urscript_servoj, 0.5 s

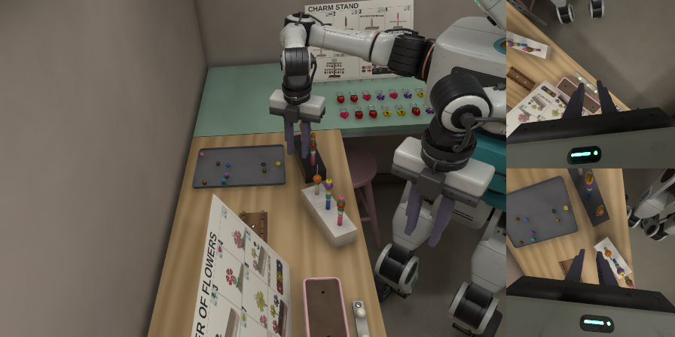R joints 113 83 -99 122 -81 101 23, 344 -377 176, -1 -1 -100, -28 96 -1, 29. L joints 112 4 -89 57 107 -105 55, 520 20 298, 0 0 -100, 0 100 0, 30. Torso joints 334. Base. Camera 1020 138 864, -53 -54 -66, -66 75 -9
servoj([1.9683, 1.4429, -1.7280, 2.1207, -1.4066, 1.7610, 0.4014]) # right
rq_move(197) # right
servoj([1.9569, 0.0758, -1.5461, 0.9897, 1.8688, -1.8246, 0.9579]) # left
rq_move(195) # left
set_torso([0.334])
set_base([0.000, 0.000, 0.0000])

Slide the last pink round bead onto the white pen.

servoj([1.9040, 1.5472, -1.7312, 2.0073, -1.5219, 1.7420, -0.2008]) # right
set_base([0.000, 0.000, -0.0001])
